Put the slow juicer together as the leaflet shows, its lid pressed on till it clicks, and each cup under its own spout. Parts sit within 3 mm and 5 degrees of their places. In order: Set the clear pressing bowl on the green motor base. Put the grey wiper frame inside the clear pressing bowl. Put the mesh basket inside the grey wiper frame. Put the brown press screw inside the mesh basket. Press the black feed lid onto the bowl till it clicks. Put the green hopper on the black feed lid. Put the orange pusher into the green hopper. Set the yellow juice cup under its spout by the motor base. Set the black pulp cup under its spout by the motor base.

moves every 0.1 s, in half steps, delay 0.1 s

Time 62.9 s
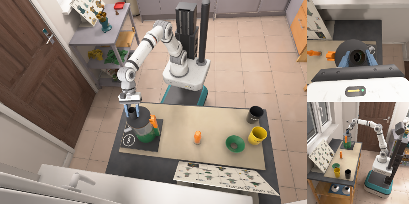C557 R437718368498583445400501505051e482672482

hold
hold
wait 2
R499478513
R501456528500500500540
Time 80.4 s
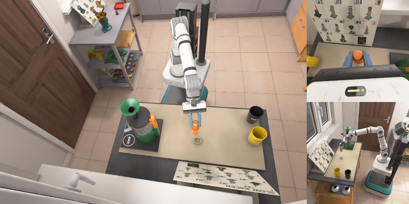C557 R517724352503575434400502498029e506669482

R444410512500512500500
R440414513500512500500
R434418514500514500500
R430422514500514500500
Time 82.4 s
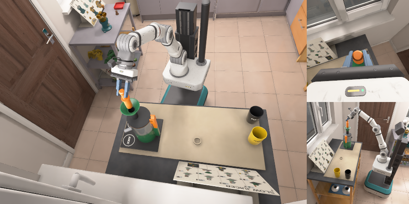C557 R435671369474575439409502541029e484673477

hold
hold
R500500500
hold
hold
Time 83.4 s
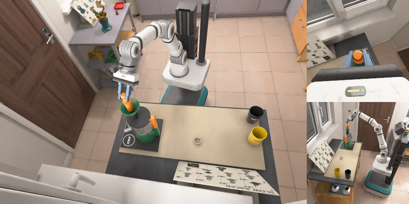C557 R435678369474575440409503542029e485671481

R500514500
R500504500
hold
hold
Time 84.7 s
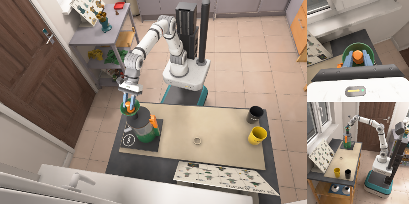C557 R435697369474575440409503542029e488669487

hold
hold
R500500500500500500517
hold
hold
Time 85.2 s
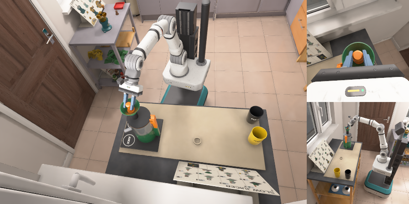C557 R435698369474575439409502542029e488669488

hold
hold
hold
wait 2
R507480516
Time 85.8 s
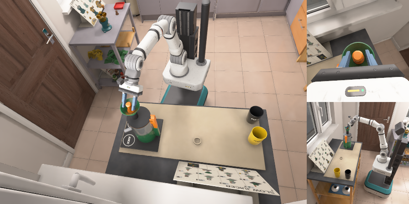C557 R435698369474575440409502542046e488669487

R516458530500500500492
R526448539500496500500
R539460533500494500500
R566480521500490500500
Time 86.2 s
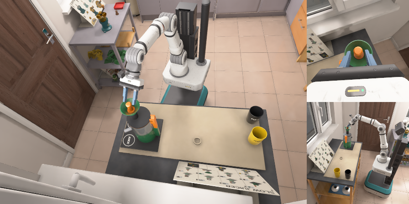C557 R438691374474575439409502541039e491667492

R595500508500486500500
R610516497502482499500
R610526493501482497500
R609532489499482498500
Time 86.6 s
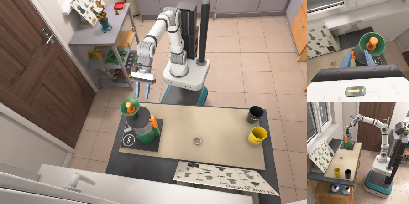C557 R457690377480575437405502532038e497665500

R608534487499482498500
R609538485501482497500
R606538484501480497500
R606540484500480500500
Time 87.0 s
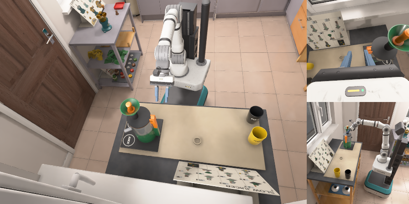C557 R481697374490575435402503519038e500664503

R606540482500482500500
R606542482501482497500
R604542482501482497500
R604544482499482498500
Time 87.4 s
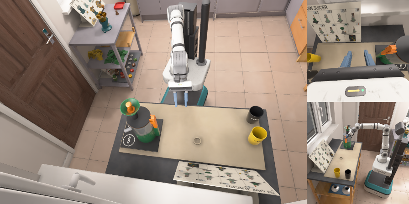C557 R504706371499576435400504506038e503664502

R605544480499482498500
R603544481501482497500
R603546481502480499500
R602546479499480498500
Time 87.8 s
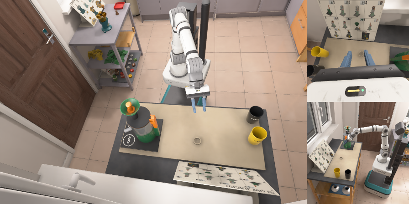C557 R527716367508576435400504493038e506665496

R602548479499482498500
R600548480499482498500
R602548479500482500500
R600548480502482499500
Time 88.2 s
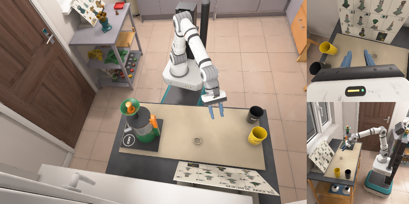C557 R550727362517576437402505479038e512668487

R600550480501482497500
R600550478499482498500
R599550476499482498500
R597554477501482497500
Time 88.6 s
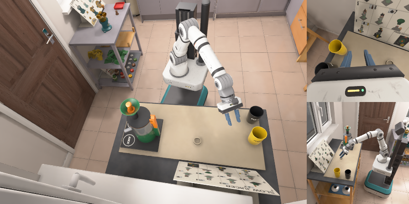C557 R572737358526576440406505466038e521674476

R592554477501482497500
R578550479500484500500
R557544481500488500500
R530524489499492498500
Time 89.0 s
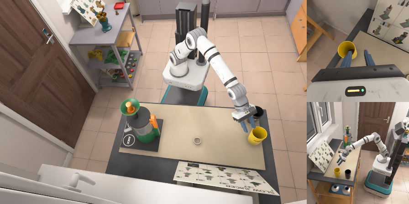C557 R592749353533576445411506454038e530682465

R507508497
hold
hold
R500500500
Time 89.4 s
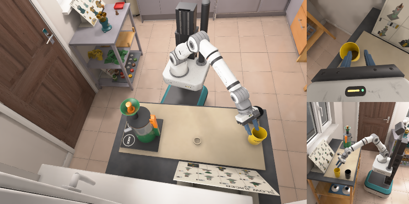C557 R595752352536576446413506451038e532685463

hold
hold
R506516493503500501500
R511534484
R513542479
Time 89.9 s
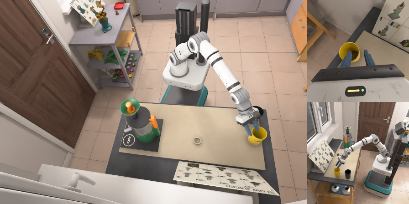C557 R596755351535577447413506451038e532686462

R512540482
R511534484
R510532487
R505518491
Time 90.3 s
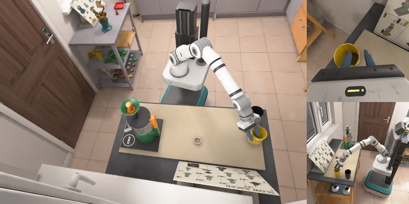C557 R599763347535577447413506451038e535691456

R503506497
hold
R500498500500500500462
hold
hold
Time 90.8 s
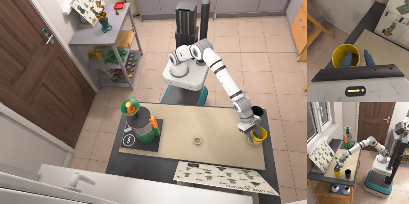C557 R599765346535577447413506451038e536693455

hold
hold
hold
hold
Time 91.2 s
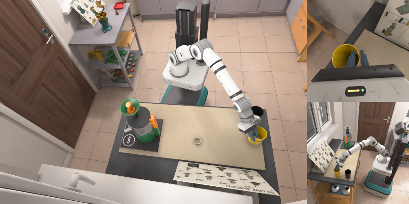C557 R599765346535577447413506451011e536693455

hold
R500498500
R500482500
R500460500
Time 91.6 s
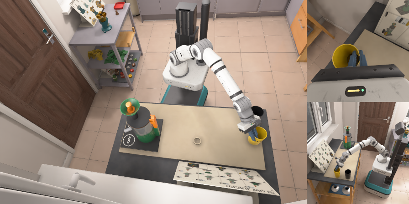C557 R599765346535577447413506451008e536693455

R499442503
R498438501
R500460500
hold
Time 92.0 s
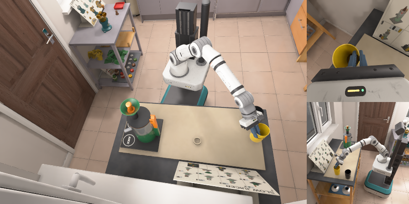C557 R599753346535577447413506451008e535690457

hold
hold
hold
R495482502500502500500
R484466509
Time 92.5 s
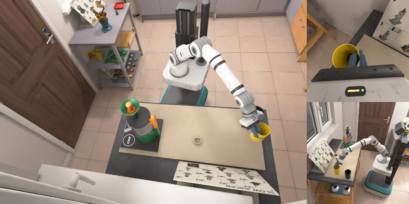C557 R599753346535577447413506451008e535690457

R458468523500504500500
R433486536502506499500
R415496546502506499500
R407500552500508500500
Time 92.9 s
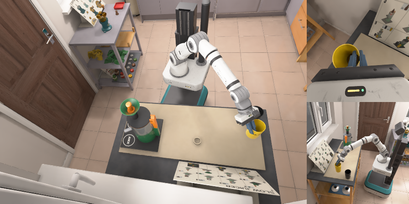C557 R591747350534577446411507454008e530684463

R403502554501508502500
R403502554501508502500
R404504551501506502500
R404506551502506499500
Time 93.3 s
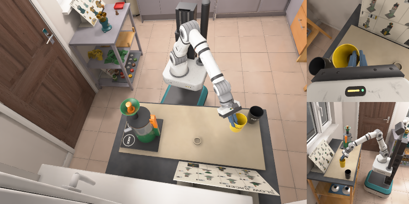C557 R570748362531577444409507459008e519673476

R404508551502508499500
R403508554501508502500
R403506554501508502500
R403506552501508502500
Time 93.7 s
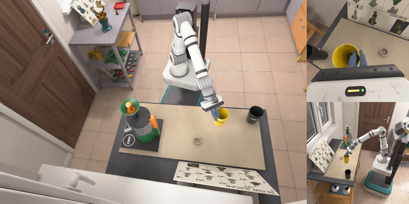C557 R548749373528577442407507464008e510667489

R404508551500508500500
R405508553502508499500
R404508551503508501500
R404508551501506502500
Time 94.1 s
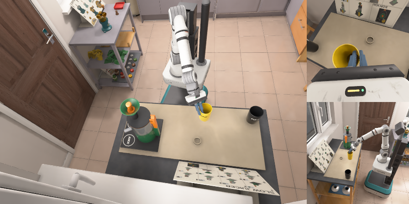C557 R527751384524577441405507470008e504664501

R403508552501506502500
R403506552500508500500
R402508550500508500500
R402508550501508502500
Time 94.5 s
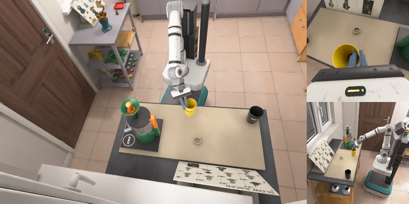C557 R506753395521577440403507475008e502663512

R402508550503508501500
R402508550503508501500
R402508550500508500500
R401506548500508500500
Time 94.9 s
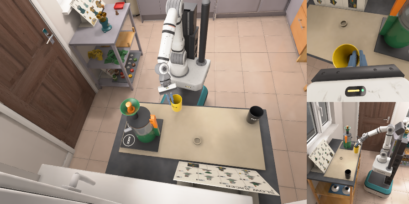C557 R485755406517577439402506480008e502663517

R400506546503508501500
R399506543503508501500
R395504535501508502500
R392502528501508502500
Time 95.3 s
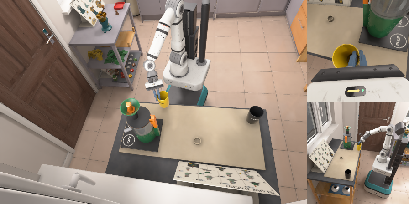C557 R463756417514577438401506486008e502663517

R390500514500508500500
R390500503500508500500
R389500490503508501500
R390500479501508502500
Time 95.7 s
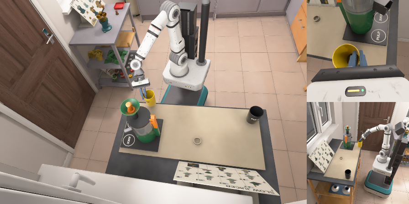C557 R439756420510577437401506492008e493663510

R393500466500508500500
R397500456500508500500
R403500444500508500500
R411500437498508501500
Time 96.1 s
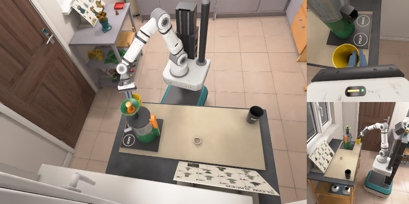C557 R416756413507578437400506497008e478668500

R419500426499508503500
R429500418499508503500
R438500409500508500500
R446500403500508500500
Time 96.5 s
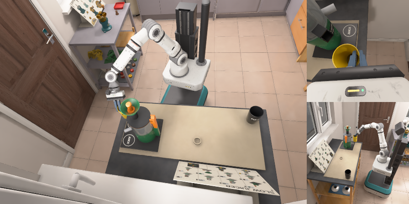C557 R398756398503578437400506503008e464676488

R458500396498508501500
R472500392498508501500
R485500391498508501500
R498502392498508501500
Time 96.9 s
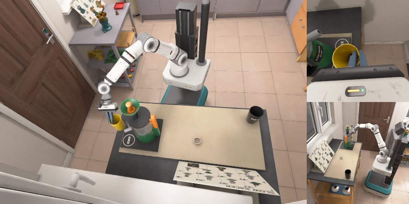C557 R389756376500578437401506508008e454687474

R516506403498508501500
R534508424499508503500
R551508462
R559512500500502500500
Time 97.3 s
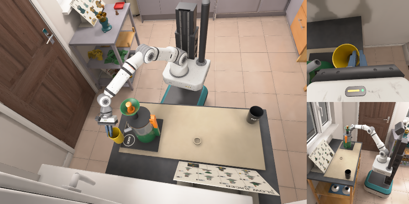C557 R392758356496578437401506514008e453696462

R558510518
R549510518
R528506509
R509500505
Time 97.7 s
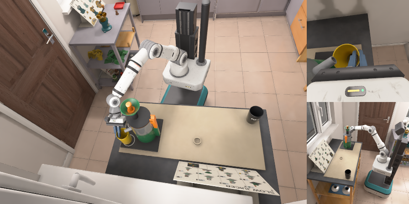C557 R403761357495578437401505515008e461689465

R503500501
hold
hold
hold
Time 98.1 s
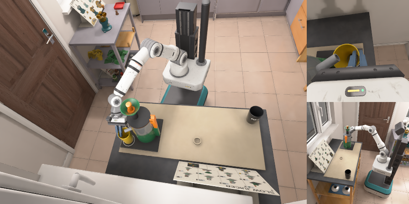C557 R405761358495578437401506515008e461688465

hold
R499508498497500499500
R499514498496500500500
R499512498
R500502500
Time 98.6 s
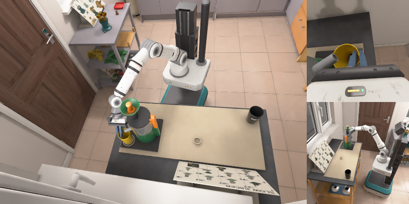C557 R405763358495577436401506515008e461689465

hold
hold
R500502500500500500522
hold
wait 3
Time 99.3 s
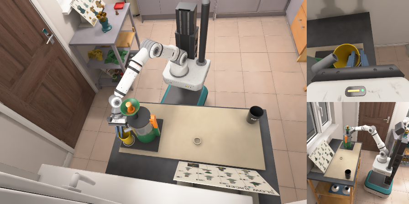C557 R405763358495577436401506515019e461689465

hold
hold
hold
R501476513
R502450525500500500508
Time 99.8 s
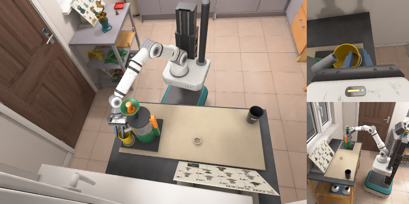C557 R405763358495577436401506515030e461689465

R504434538
R505430541500498500500
R511418545500494500500
R519408548500490500500
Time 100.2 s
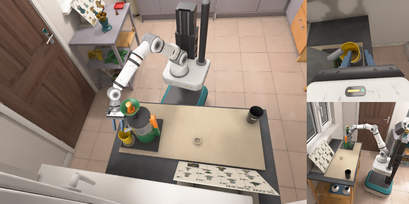C557 R405750365495576436401506514038e464682472

R527406551502490499500
R536410552502490499500
R548412549502490499500
R556414547502490499500
